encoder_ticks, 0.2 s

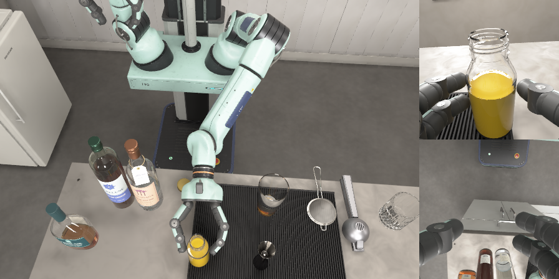R joints -65 18 -41 61 -70 151 -131, 434 -122 412, 0 0 -100, 0 100 0, 62, tips 0 -43 176, 15 41 178, -15 41 178. L joints -2 49 13 87 47 -44 46, 917 138 80, 95 3 -31, 4 -100 0, 59, tips 0 46 177, 15 -36 178, -15 -36 178. Torso joints 510. Camera 1177 190 956, -56 -5 -82, -8 100 0
1305,2253,1577,2736,1253,3769,560,62,0,-43,176,15,41,178,-15,41,178,2030,2607,2201,3039,2579,1553,2571,59,0,46,177,15,-36,178,-15,-36,178,510

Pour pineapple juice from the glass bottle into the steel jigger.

1305,2253,1576,2736,1253,3770,559,62,0,-43,176,15,41,178,-15,41,178,2030,2611,2201,3033,2576,1556,2570,39,0,37,177,15,-32,178,-15,-33,178,510
